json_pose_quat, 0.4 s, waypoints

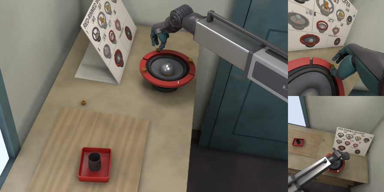R 746 -395 133, -1 0 -100, 78 -63 0, 23, tips 15 29 122, 24 67 123, 6 67 123, -8 31 78, -18 32 70. Base. Camera 383 818 1059, 23 -68 -70, -92 -37 7
{"arm": {"position": [0.746, -0.395, 0.133], "rotation": [0.001, -0.902, -0.431, 0.004], "gripper": 0.023, "thumb": [0.015, 0.029, 0.122], "index": [0.024, 0.067, 0.123], "middle": [0.006, 0.067, 0.123], "ring": [-0.008, 0.031, 0.078], "little": [-0.018, 0.032, 0.070]}, "base": [0.000, 0.000, 0.000]}

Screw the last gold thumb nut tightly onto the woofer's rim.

{"arm": {"position": [0.824, -0.263, 0.147], "rotation": [0.000, -0.839, -0.544, 0.002], "gripper": 0.026, "thumb": [0.015, 0.027, 0.122], "index": [0.024, 0.068, 0.123], "middle": [0.006, 0.068, 0.123], "little": [-0.018, 0.032, 0.071]}}
